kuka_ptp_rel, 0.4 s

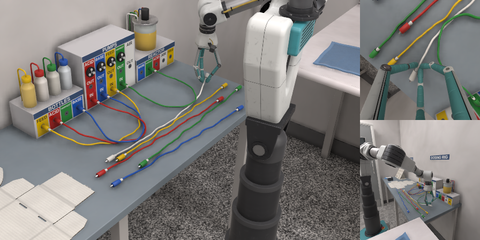R joints 41 83 -67 108 75 -67 17, 418 -526 824, 0 0 -100, 98 17 0, 3, tips 0 -12 200, 4 3 200, -6 5 199. Torso joints 429. Base. Camera -275 1092 1795, 37 -75 -55, -89 -46 3

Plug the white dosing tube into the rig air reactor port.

PTP_REL {A1 1.25, A2 0.46, A3 2.42, A4 -11.56, A5 6.40, A6 -1.18, A7 -14.00}
GRIP(0.0)
